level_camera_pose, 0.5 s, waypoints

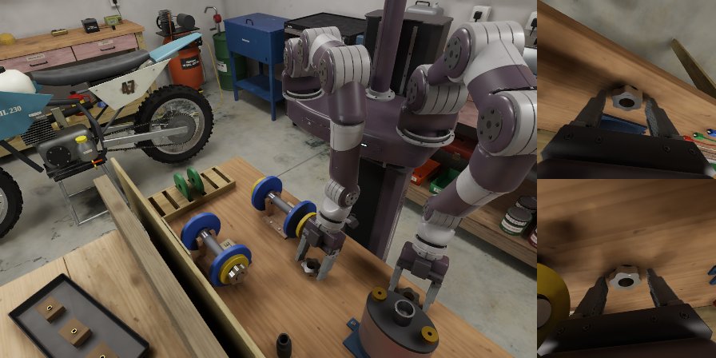R 79 693 502, -32 91 -27, 63 -1 -78, 69. L 299 693 405, -23 91 -34, 83 1 -55, 68. Base. Camera 1554, -3 62 78, 100 5 0
R520673375468591473563499422069 L575673351477591466583501445068 B500500500

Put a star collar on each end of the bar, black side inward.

R520674376468591473563499422029 L575674351477591466583501445028
